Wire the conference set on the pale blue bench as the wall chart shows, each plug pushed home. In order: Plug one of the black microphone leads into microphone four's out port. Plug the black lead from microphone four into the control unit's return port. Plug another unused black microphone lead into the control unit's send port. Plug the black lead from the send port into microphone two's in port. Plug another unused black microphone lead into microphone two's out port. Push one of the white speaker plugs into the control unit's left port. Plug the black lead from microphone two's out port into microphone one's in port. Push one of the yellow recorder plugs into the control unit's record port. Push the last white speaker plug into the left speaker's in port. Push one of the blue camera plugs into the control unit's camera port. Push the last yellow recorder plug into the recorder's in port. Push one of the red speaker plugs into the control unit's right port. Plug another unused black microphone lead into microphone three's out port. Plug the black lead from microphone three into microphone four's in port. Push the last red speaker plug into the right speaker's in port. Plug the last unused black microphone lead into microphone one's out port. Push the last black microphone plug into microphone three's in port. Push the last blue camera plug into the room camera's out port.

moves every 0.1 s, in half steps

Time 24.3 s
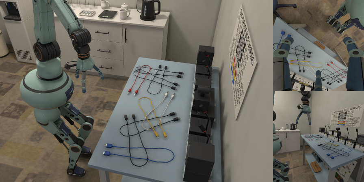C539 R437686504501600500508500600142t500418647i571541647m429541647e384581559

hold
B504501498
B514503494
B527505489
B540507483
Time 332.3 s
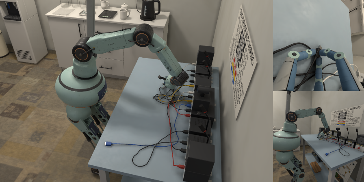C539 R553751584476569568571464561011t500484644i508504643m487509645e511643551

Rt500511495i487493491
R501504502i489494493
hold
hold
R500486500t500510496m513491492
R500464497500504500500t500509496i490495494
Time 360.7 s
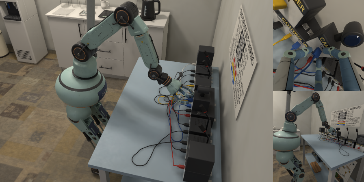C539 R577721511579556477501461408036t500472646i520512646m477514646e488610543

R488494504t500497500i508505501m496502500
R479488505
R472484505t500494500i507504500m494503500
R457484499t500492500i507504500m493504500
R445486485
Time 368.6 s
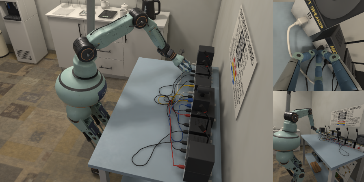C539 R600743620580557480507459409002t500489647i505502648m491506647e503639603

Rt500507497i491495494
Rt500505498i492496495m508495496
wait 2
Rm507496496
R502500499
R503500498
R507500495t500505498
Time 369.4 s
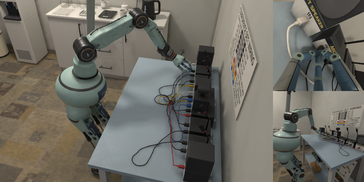C539 R600743620580557480507459409000t500491646i505502647m493503646e503639603

R509500496t500506497i491495494m508496495
R514500495t500507497i490495494m509496495
R517500496t500507496i489494493m511496494
R519500496t500508496i488493492m512496494
R521502495t500509495i487492491m514496493
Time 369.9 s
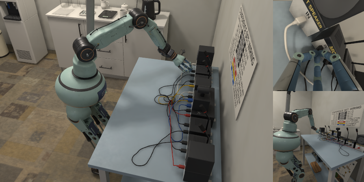C539 R600743619579558480507459409000t500491646i504502646m491500645e503640603

R525502494t500510495i486492491m515496493
R528502495i486491490m516496492
R522502496t500511494i485491489m517495491
R504504499t500512493i484490488m518495490
Rt500513493i483490487m519494489
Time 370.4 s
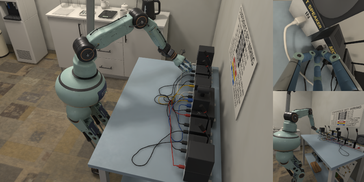C539 R600743619579558480507459409000t500492645i503502646m491501645e503639603

Rt500514492i482489486m520493488
R507502500500500500500
hold
Rt500513493
R506500498500500497500t500511494i485490488m518494490
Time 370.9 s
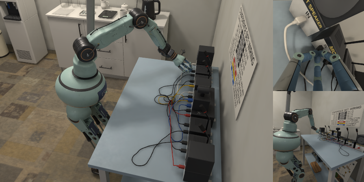C539 R600743619579558480507459409000t500492645i503503646m491501645e503640603

Rt500503497i496496494m508499495
R501496502t500491500i510505499m495507500
R496490505t500481501i520511500m485512501
R493486505i519510502m485512502
R492486503
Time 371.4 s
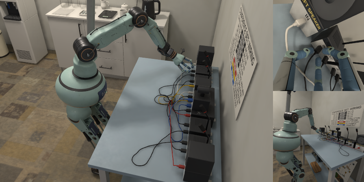C539 R600741619580557481507460409032t500475646i520512646m480511646e503638603

R496490501i506503501
hold
hold
hold
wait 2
R491488491t500489500i509506500m491506500
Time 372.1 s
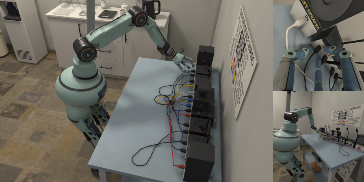C539 R599740619580557481507460409039t500472646i524514647m476514647e502637603

R484476477
R471474457i508505500
R462476436t500497500m496502500
R453480418
R448482404
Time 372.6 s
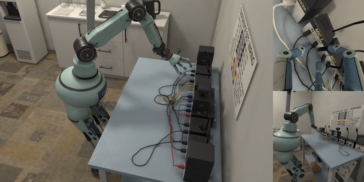C539 R589733603580557481507460409060t500462646i532519647m467519647e499625595

R445486399
R444490398
R445492396
R445492396
R445492396
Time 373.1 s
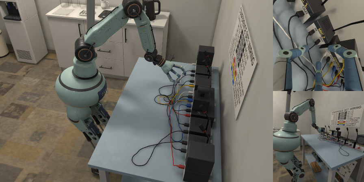C539 R573730574580557481507459409060t500462646i533519647m467519647e495613579

R443494396
R445496396
R447496398
R447498398
R445498396500500500500
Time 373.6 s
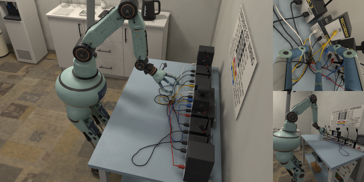C539 R558729546580557481507459409060t500462646i533519647m467519647e491608561

R444498395
R445498396
R445498396
R445498396
R446498394
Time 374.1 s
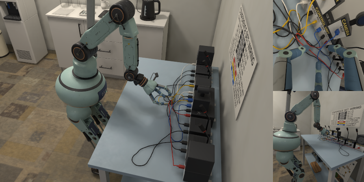C539 R543728517580557481507459409060t500462646i533519647m467519647e484607540

R449498398
R454500412
R460500428
R472500444
R480500458
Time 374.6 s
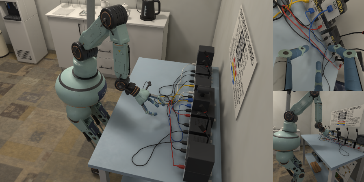C539 R532728496580557481507459409060t500462646i533519647m467519647e475607524

R486500473
R493500483
R496500491
R499500496
R499500498
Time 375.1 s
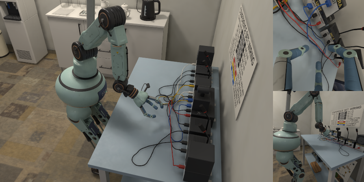C539 R530728493580557480507459409060t500462646i533519647m467519647e473607522

hold
R500500500
hold
hold
hold
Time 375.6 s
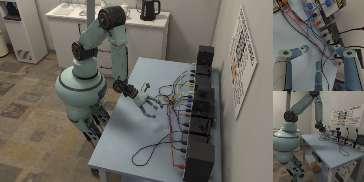C539 R530728493580557480507459409060t500462646i533519647m467519647e473607522

hold
hold
hold
hold
hold
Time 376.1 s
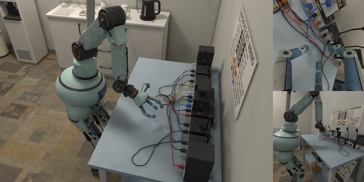C539 R530728493580557480507459409060t500462646i533519647m467519647e473607522

done
